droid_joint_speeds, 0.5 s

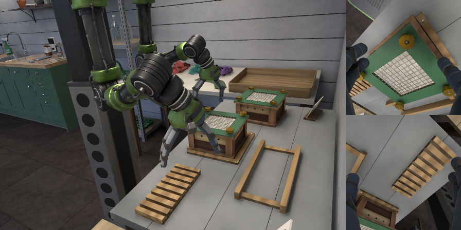R joints 39 -4 120 37 -97 124, 405 -399 200, 0 1 -100, -88 -48 0, 126, tips 0 -75 146, 12 74 147, -12 74 147. L joints -30 -15 126 -25 -90 -122, 366 84 166, -6 -15 -99, 86 50 -13, 100, tips 0 59 145, 12 -58 147, -12 -58 147. Torso joints 788. Base. Camera 564 -938 565, -31 86 -40, 95 30 -10

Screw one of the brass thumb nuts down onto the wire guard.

[0.00, 0.00, 0.00, 0.00, 0.00, 0.00, 0.00, 0.000, 0.000, 0.000, 0.000, 0.000, 0.000, 0.000, 0.000, 0.000, 0.14, -0.01, 0.04, 0.29, -0.13, 1.07, 0.21, 0.000, 0.000, 0.000, 0.000, 0.000, 0.000, 0.000, 0.000, 0.000, 0.000, 0.000, 0.000, 0.000]
